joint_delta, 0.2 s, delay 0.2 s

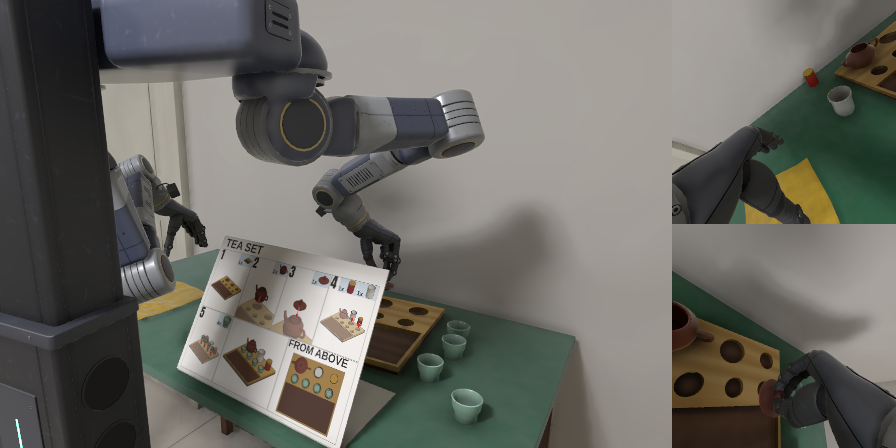R joints 33 88 -117 98 51 -86 106, 485 -228 133, -14 -20 -97, 82 -57 0, 6, tips 15 37 124, 24 59 125, 6 57 125, -10 42 56, -22 42 51. L joints -33 20 69 117 9 -99 -45, 422 289 156, 0 0 -100, -98 17 0, 96, tips 15 12 123, 21 -106 124, 4 -106 125, -13 -107 122, -28 -104 102. Torso joints 631. Base. Camera -430 -507 470, 90 39 -22, 40 -92 0

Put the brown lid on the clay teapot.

R396497513402484590368494t501511496i499494498m500496498r500500500l500500500 L503503498501498497499500 T499 B500500500
